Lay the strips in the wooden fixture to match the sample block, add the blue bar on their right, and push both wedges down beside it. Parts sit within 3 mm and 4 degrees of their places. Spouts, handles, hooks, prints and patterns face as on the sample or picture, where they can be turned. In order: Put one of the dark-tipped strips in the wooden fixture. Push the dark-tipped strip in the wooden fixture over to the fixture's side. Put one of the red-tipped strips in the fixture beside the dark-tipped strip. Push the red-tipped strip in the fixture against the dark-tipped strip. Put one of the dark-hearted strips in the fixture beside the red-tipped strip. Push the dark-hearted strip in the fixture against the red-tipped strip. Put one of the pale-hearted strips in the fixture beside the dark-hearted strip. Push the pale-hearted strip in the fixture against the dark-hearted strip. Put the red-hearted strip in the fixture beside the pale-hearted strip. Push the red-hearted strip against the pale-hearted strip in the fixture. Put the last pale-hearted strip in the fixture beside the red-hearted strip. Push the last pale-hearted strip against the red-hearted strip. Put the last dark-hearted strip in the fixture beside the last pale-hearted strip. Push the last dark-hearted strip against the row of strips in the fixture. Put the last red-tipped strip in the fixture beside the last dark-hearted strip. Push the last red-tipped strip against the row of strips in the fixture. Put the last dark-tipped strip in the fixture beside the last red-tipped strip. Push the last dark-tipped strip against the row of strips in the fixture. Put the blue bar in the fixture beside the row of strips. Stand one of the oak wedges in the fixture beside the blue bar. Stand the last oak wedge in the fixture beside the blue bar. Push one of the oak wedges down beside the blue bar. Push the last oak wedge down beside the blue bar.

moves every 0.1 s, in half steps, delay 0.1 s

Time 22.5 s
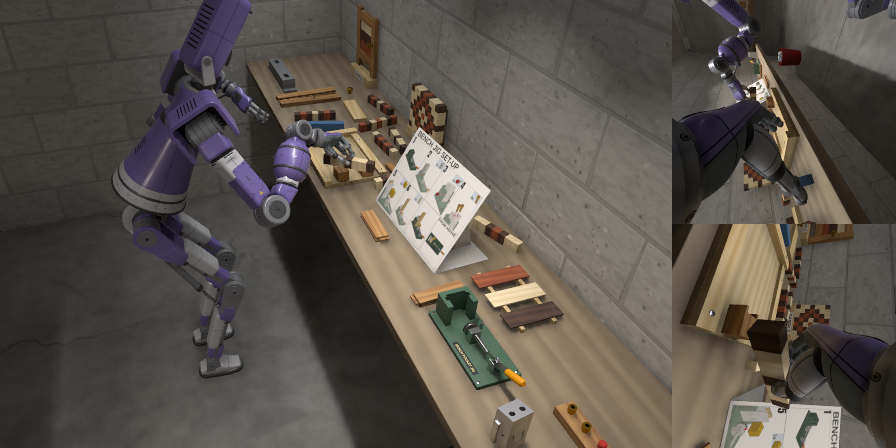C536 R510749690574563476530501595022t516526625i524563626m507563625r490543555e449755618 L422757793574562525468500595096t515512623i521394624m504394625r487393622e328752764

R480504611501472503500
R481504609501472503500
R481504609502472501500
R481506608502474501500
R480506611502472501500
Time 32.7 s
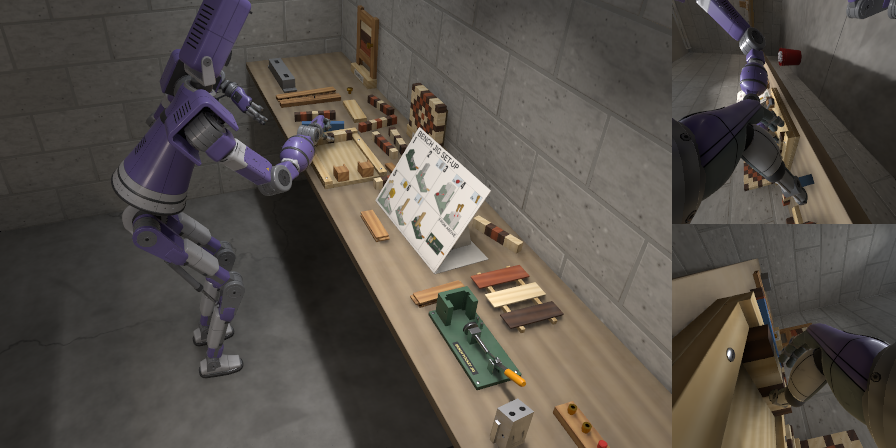C536 R493769776561562549471460587045t515516624i524576625m506576625r490540566e447754663 L422757793574562525468500595096t515512623i523395624m506394625r489459585e328752764

Lr500500494
R499496502t502505500 L501500503t500498501i500506501m500503500
R500480500e512492496 L508492507500494500500t500492501i500511501m500508500
R501458498e523484493 L516484514500486500500t500489501i500514501m500512500
R502432494t501506500 L526474523500476500500t500488501i500512500m500512500
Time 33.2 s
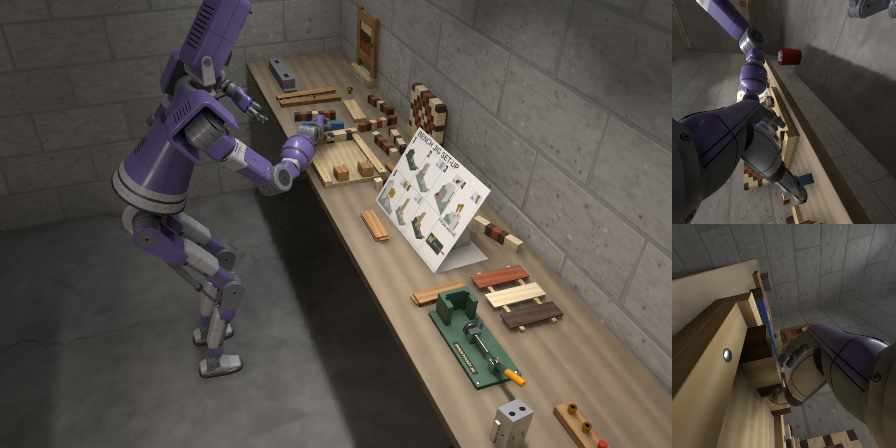C536 R493768776561562549471460587045t516517625i524576625m506576625r490540566e448754662 L422756794574562526466500594096t515509624i524401625m506397625r490460566e328752764

R504416487 L534464532498470499500t500488500i500511500m500512500
R511414466498500499500t499499500 L540458539498464499500t500488500i500511500m500512500
R518418445496500499500t499496500 L544456540497462501500t500488500i500504500m500512500
R525430426494500498500 L546456540497462501500t500495500i500504500m500505500
R527440412495500496500t499497500 L545454542498462499500t500496500i500503500m500504500
